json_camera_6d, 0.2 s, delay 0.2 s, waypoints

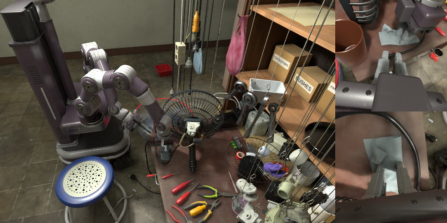R -15 210 1155, 3 71 70, -100 8 -4, 24. L -108 119 1170, 78 61 14, -35 61 -72, 13. Camera 915, 0 -77 -64
{"right": {"position": [-0.015, 0.210, 1.155], "rotation": [0.084, 0.700, -0.709, -0.996, 0.077, -0.041], "gripper": 0.024}, "left": {"position": [-0.108, 0.119, 1.170], "rotation": [0.519, -0.512, -0.685, -0.348, 0.605, -0.716], "gripper": 0.013}}

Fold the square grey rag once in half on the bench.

{"right": {"position": [-0.011, 0.211, 1.155], "rotation": [0.085, 0.700, -0.709, -0.996, 0.081, -0.039], "gripper": 0.024}, "left": {"position": [-0.108, 0.119, 1.170], "rotation": [0.519, -0.512, -0.685, -0.348, 0.605, -0.716], "gripper": 0.013}}
